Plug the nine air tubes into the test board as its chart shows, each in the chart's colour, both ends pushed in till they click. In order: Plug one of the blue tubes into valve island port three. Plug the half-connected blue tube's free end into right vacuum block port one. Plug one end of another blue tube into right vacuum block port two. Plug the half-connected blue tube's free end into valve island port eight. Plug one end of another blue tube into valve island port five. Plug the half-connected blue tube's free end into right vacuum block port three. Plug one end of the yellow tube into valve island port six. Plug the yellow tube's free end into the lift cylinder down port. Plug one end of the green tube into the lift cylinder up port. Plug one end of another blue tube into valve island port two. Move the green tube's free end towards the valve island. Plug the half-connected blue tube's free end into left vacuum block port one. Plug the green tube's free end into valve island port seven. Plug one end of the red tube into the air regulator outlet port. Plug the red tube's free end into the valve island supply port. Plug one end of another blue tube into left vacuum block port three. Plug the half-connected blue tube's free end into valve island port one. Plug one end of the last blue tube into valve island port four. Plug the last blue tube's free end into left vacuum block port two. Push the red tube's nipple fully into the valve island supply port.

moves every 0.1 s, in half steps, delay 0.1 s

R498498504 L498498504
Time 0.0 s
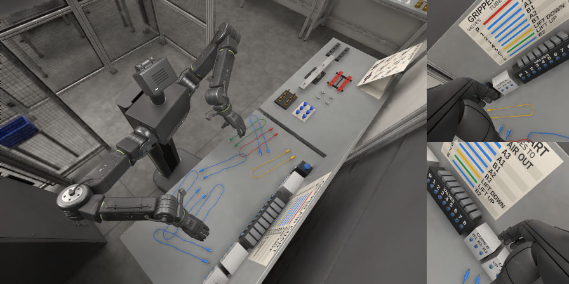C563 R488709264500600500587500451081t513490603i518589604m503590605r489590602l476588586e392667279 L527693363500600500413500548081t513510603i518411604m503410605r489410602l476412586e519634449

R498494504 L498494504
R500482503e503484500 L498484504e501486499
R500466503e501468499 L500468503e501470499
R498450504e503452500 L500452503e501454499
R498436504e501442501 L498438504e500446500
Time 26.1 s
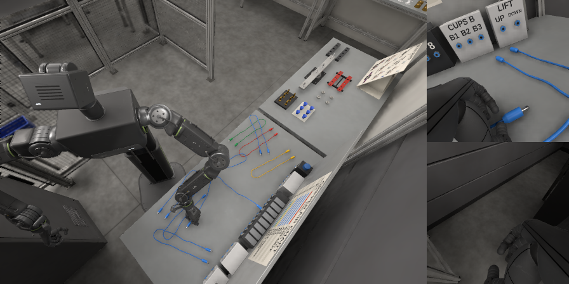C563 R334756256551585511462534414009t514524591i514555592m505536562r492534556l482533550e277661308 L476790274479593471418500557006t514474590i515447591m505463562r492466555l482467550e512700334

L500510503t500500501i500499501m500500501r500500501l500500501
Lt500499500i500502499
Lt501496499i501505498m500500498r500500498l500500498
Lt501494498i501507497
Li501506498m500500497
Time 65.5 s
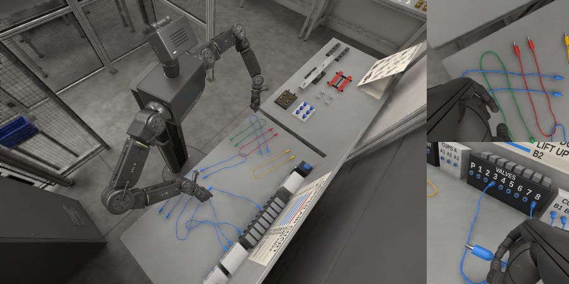C563 R500768311518593533575509434000t515533590i516545591m506538553r491536547l482535543e416685285 L573757439464536414457412481010t515477590i514444592m505463562r492466555l482467550e536671509

R569482478523570520500e565542498
R572490475526570517500e572544499
R574498474526570514500
R574502474526572511500
R574506474526572508500
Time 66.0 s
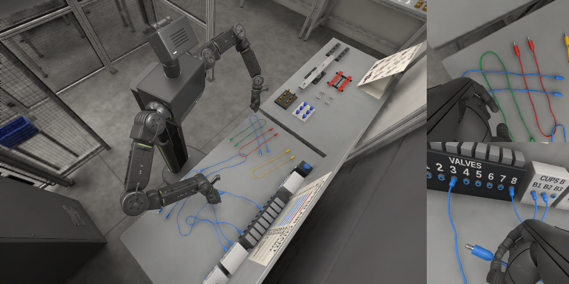C563 R515765306524589539532531410000t515533590i516545591m506538553r491536547l482535543e428693285 L574757439464536414457412481010t515477590i514444592m505463562r492466555l482467550e536671509

R572510472529572506500
R572514472530572503500
R571516471528572499500
R569520472529572496500e563536524
R567524472527572491500e560534527
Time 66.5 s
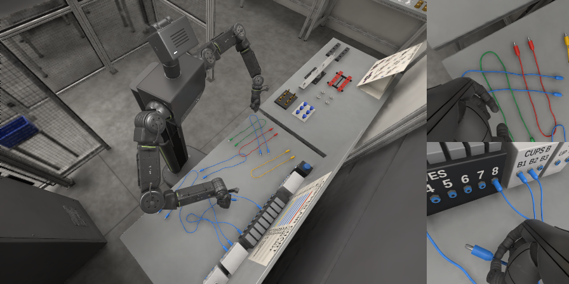C563 R531768300542581540485550415000t515533590i516545591m506538553r491536547l482535543e442702288 L574757439464536414457412481010t515477590i514444592m505463562r492466555l482467550e536671510

R564526472526572490500e555532528
R560528470525570488500
R554530470523564487500
R547528471519554488500
R538526471512540489500
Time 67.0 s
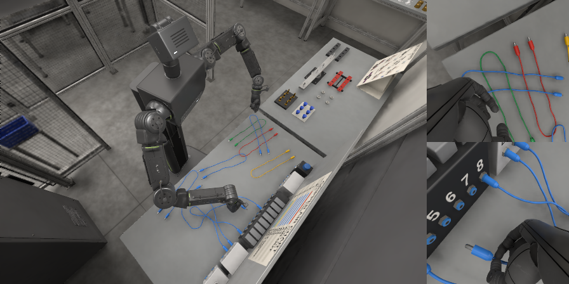C563 R545773294565571529453566442000t515533590i516545591m506538553r491536547l482535543e453709294 L574757439464536414457412481010t515477590i514444592m505463562r492466555l482467550e536670510

R535522471506526492500
R531520469
R522512477500508497500
hold
hold
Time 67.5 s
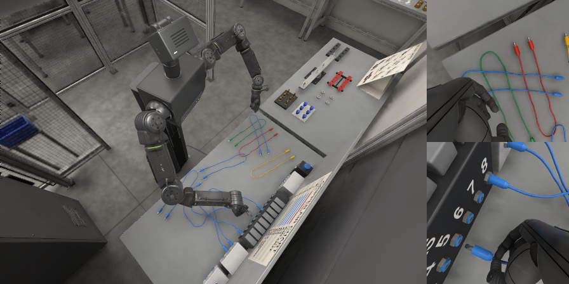C563 R552777288571567521448571452000t515533590i516545591m506538553r491536547l482535543e460712298 L574757439464536414457412481010t515477590i514444592m505463562r492466555l482467550e536670510

hold
hold
hold
R497500500
hold
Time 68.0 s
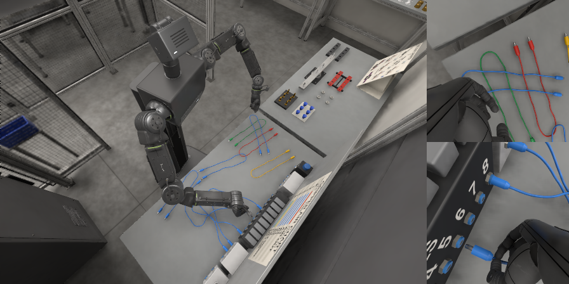C563 R552777287572567520448571452000t515533590i516545591m506538553r491536547l482535543e461712299 L574757439464536414457412481010t515477590i514444592m505463562r492466555l482467550e536670510

R499500499
R500500497
R503500494499502499500
R505498493
R508498490
R511498488
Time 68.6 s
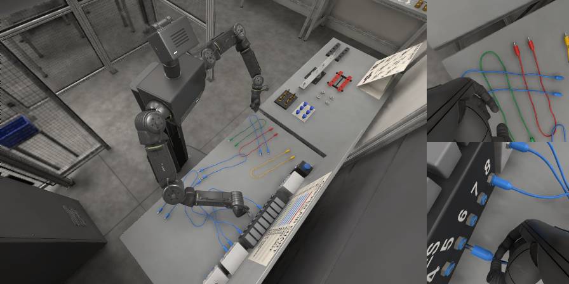C563 R553778287572567520448571452000t515533590i516545591m506538553r491536547l482535543e462712299 L574757439464536414457412481010t515477590i514444592m505463562r492466555l482467550e536670510

R513498485
R515498484
R515498481
R518500478
R518498478
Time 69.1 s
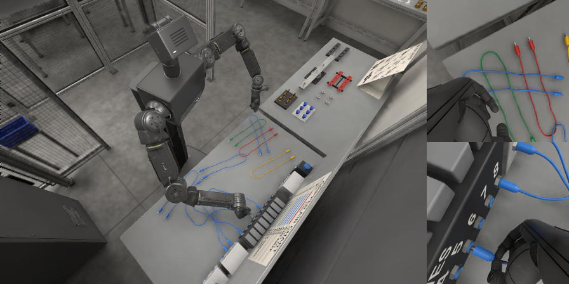C563 R555778285572567520447571452000t514533590i516546591m506538553r491536547l482535543e465712300 L573757440464536414456412482010t515477590i514444592m505463562r492466555l482467550e536671509

hold
Rt502508496
hold
hold
R511502488
R505502493t501506496i501494497m500500501r500500501
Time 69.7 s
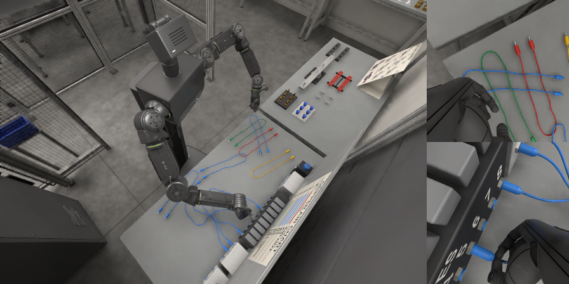C563 R556777284572567519447571452000t514534590i516546591m506538553r491536547l482535543e467711301 L573757440464536414456412482010t515477590i514444592m505463562r492466555l482467550e536671509

R500502497t501499499i500500499m500499504r500498502l501499503
R496500501t501492502i499507501m500498507r500499504l501498506
R490498504t501490501i499509501r500499507l500499504
R480490507t501489501i499509501m500500502
R467482511t500495500i499504501m500501504l500500501e466492480
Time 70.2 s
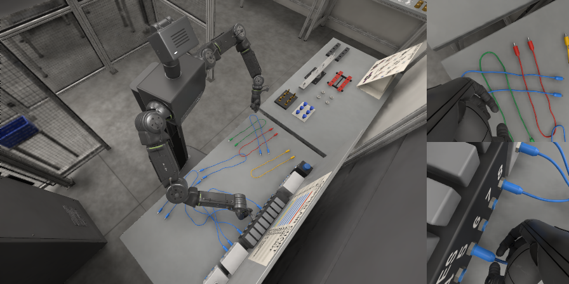C563 R556778284572567519447571452006t515526591i515553591m506536559r492534553l482533548e465712300 L574757439464536414457412481010t515477590i514444592m505463562r492466555l482467550e536671509

R454470512499494501500i500501500r500500502l500500501
R447462516496486504500t500501500l500500501
R435454526490470509500l500500501
R423450540482456513500
R407452552477442516500
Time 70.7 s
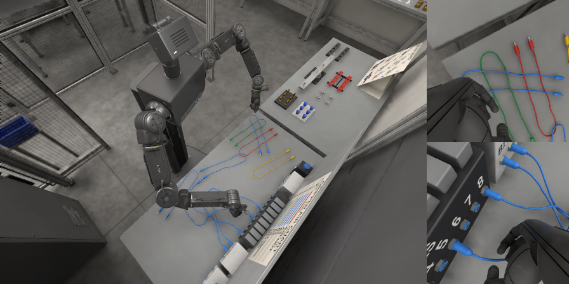C563 R546771288568569523450567445010t514523590i515555591m506537563r492534555l482533549e456709295 L574757439464536414457412481010t515477590i514444592m505463562r492466555l482467550e536670510

R394458561472434517500l501500501
R383470568468430515500e417454468
R379480572467428514500
R376492572466428510500
R376500572466426507500
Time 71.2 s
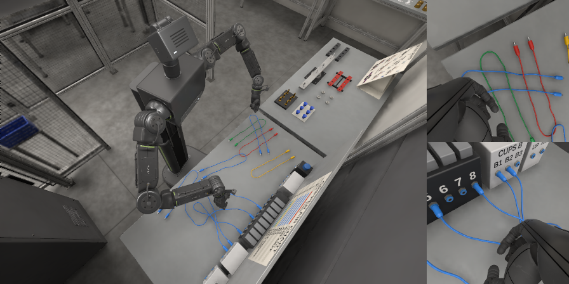C563 R524764300547582533477547415010t514524590i515555591m506537563r492534556l482533550e439701288 L574757439464536414457412481010t515477590i514444592m505463562r492466555l482467550e536670510

R376508572466426504500
R376514572466428501500
R379524569468430497500
R385534566469432493500
R395544560471434489500
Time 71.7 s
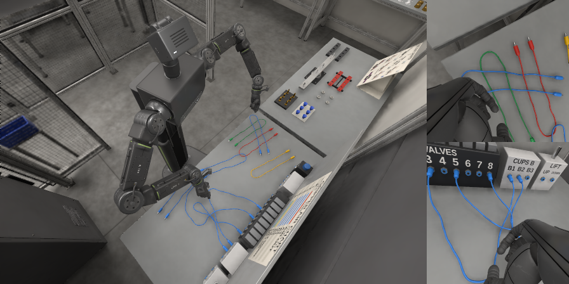C563 R498767314530591530523524406010t514524590i515555591m506537563r492534556l482533550e422694287 L574757439464536414457412481010t515477590i514444592m505463562r492466555l482467550e536671509

R405556556472436487500
R421568547474438486500e470506514
R434576538477444486500e482518516
R456558526485460489500
hold
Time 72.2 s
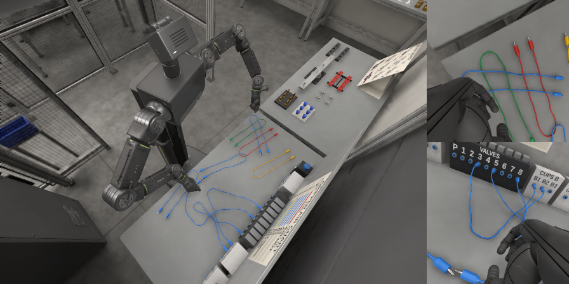C563 R482780324526593524562503421010t514524590i515555591m506537563r492534556l482533550e413693289 L574757439464536414457412481010t515477590i514444592m505463562r492466555l482467550e536671509

hold
hold
hold
hold
R504516504
R508532509t500503499i500497499m500500499r500500499l500500499
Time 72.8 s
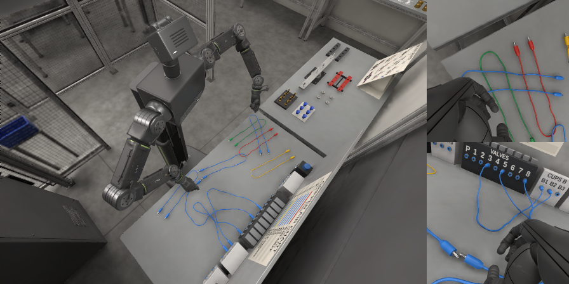C563 R480783325526594524567500425010t514524590i515555591m506537563r492534556l482533550e413695291 L574757439464536414457412481010t515477590i514444592m505463562r492466555l482467550e536671509

R509540510499502499500t500502500i500498500m499500500r500499500l500499500
R507540507r500500499
R504534504t501504499i501496499m500500498r500500498l500500499
R500528503t500499500i500500501m501500500r500501500l500501500
R499518501t500502499i500497499m500500499
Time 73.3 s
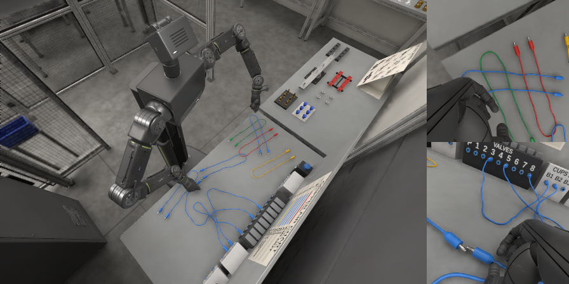C563 R482790327527593523566500425004t515527590i515552591m505537561r492534554l482533549e414701293 L574757439464536414457412481010t515477590i514444592m505463562r492466555l482467550e536671509

R497510500t500499501i500501501m500500501r500500501l500500501
Rt500501500i500498499
Rt500503499i501496499m500500499r500500498l500500498
Rt500506498i501493497m500500497l501500498
Rt500507498i501493498r500500497
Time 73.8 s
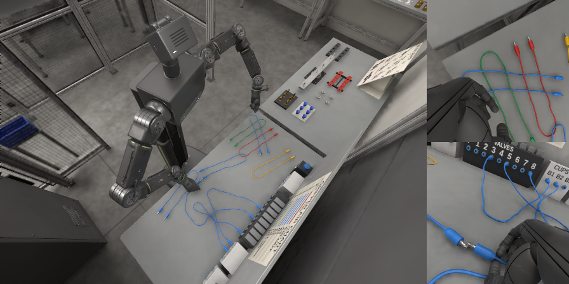C563 R482792327527593523566500425002t515528589i516549590m505537561r492534554l482533549e415702294 L573757440464536414457412481010t515477590i514444592m505463562r492466555l482467550e536671509

R499496499i501495498m500500497l501500498
R499480499t500505499i501496499m500500497r500500498
R499458499t500505499i501496499r500500498l500500498
R499434501t500503500i500497500m500500497r500500498l500500498
R499416501t500501500i500499500r500500498
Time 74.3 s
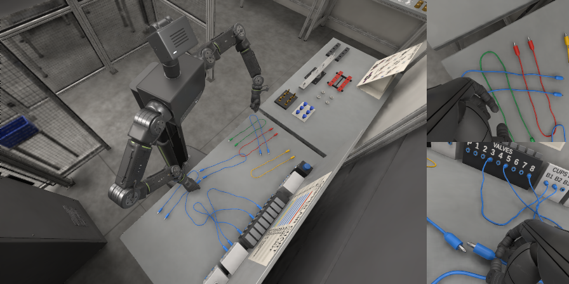C563 R482788327527594523566500425000t515532589i517545590m505537556r492534551l482533546e414701293 L574757439464536414457412481010t515477590i514444592m505463562r492466555l482467550e536671509

R499408501t500502499i500498499r500501498l500501498
R499420501t500504499i500496499m500501498
R499448501t500505498i500495498r500501498
Rt500506498l500501499
hold
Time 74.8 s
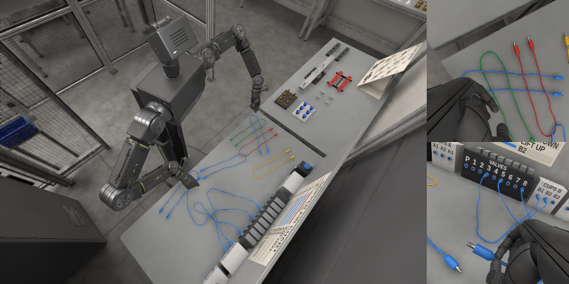C563 R482773327527594523566500425000t515532590i516545591m505538553r492535548l482534544e411691289 L574757439464536414457412481010t515477590i514444592m505463562r492466555l482467550e536671509

Rt500503499i500497499r499501499
R497498500m500500501r499501500
R497496494503504500500l500500501
R506478468507520505500r500500501
R513458434512540508500t500504498
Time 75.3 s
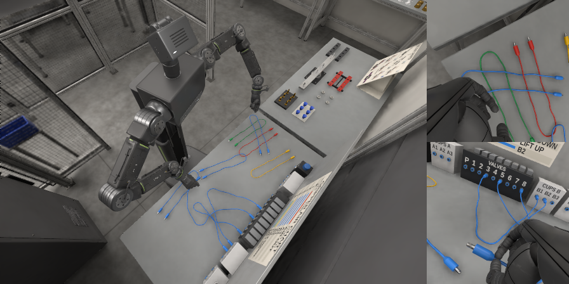C563 R482773326527593523565500424000t515532590i516545591m505538554r491536548l482535543e411690289 L574757439464536414457412481010t515477590i514444592m505463562r492466555l482467550e536671509

R522454399518558511500m500500501
R527462378521568511500i501496498
R531476364522572510500t500505498i501495498
R531488359524572508500t500506497i501494497m500500499r500500499l500500499
R533498357525572507500t501507496
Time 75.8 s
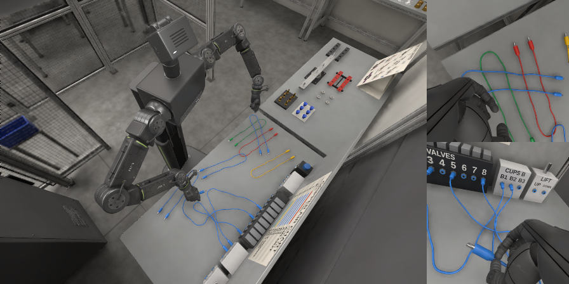C563 R487766304530592524528515405000t515532590i516545592m505538555r491536548l482535544e412682286 L574757439464536414457412481010t515477590i514444592m505463562r492466555l482467550e536671509

R533504357525574504500t501508496i502493496r500501499
R534508359525574501500t501509495i502492495m500500499r500501499e532510490
R534514359524574500500e540518491
R537518362524572497500
R538524363524572494500
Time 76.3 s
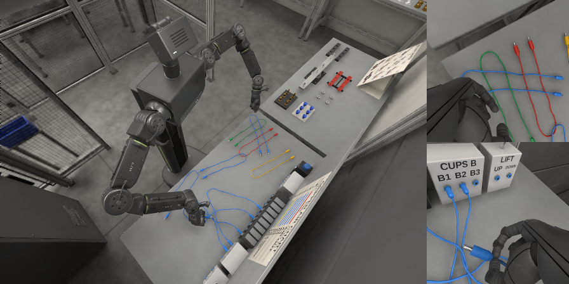C563 R495768275540589523478533408000t517532590i520544591m506538553r491536547l481535543e417682284 L574757439464536414457412481010t515477590i514444592m505463562r492466555l482467550e536671509

R539530373522570491500i497493496
R538534384519566491500
R537536404515554492500
R536534424510542493500
R534530442506526495500i502492495
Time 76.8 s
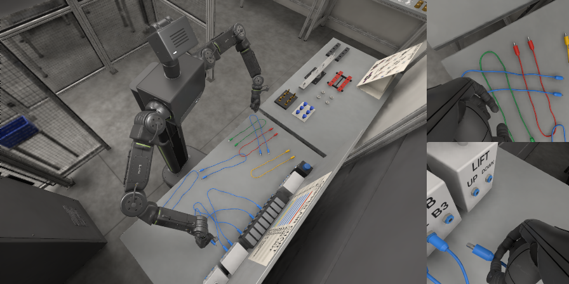C563 R503774250554583515444548433000t515533590i516545592m506538553r491536547l481535543e429691284 L574757439464536414457412481010t515477590i514444592m505463562r492466555l482467550e536670509

R532524458503516497500
R521516473
hold
hold
Rt501506497i501494497
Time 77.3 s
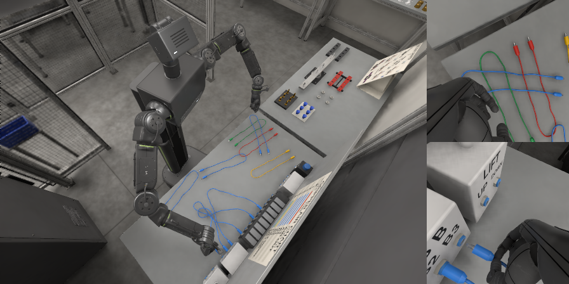C563 R509778243556582511438551440000t515533590i516545591m506538553r491536547l481535543e439697285 L574757439464536414457412481010t515477590i514444592m505463562r492466555l482467550e536670509

Rt500504498i500496498
Ri501496498m500500501r500500501
Rl501500501
Rr500499501
Rm500500501
